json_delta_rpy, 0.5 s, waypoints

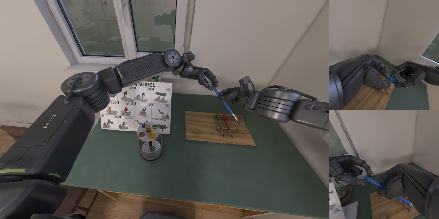R 541 -165 1103, 45 62 -64, 81 -58 0, 14, tips 12 25 105, 21 51 106, 5 52 106, -8 35 51, -18 34 46. L 566 -128 1131, -48 -67 -57, -81 58 0, 18, tips 12 -24 105, 20 -55 105, 5 -55 105, -8 -34 55, -18 -33 50. Base. Camera 136 10 1394, 71 10 -69, 14 -99 0

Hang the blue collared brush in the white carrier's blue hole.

{"right": {"position": {"x": 0.1, "y": 0.2, "z": 0.0}, "grip": 0.00, "thumb": {"thumb_x": 1.0, "thumb_y": 5.0, "thumb_z": -1.2}, "index": {"index_x": -0.8, "index_y": -3.8, "index_z": -1.1}, "middle": {"middle_x": -0.2, "middle_y": -2.1, "middle_z": -0.9}, "ring": {"ring_x": -0.1, "ring_y": -0.3, "ring_z": 0.1}, "little": {"little_x": 0.3, "little_y": 0.0, "little_z": 0.1}}, "left": {"position": {"x": -2.1, "y": -3.8, "z": -2.9}, "rotation": {"roll": 0.1, "pitch": 0.1, "yaw": 0.5}, "grip": 0.00, "thumb": {"thumb_x": 0.1, "thumb_y": -9.8, "thumb_z": 0.0}, "index": {"index_x": 0.1, "index_y": 11.1, "index_z": 0.2}, "middle": {"middle_x": 0.0, "middle_y": 10.0, "middle_z": 0.1}, "ring": {"ring_x": 0.0, "ring_y": -0.1, "ring_z": -0.4}, "little": {"little_x": 0.1, "little_y": 0.1, "little_z": 0.0}}}
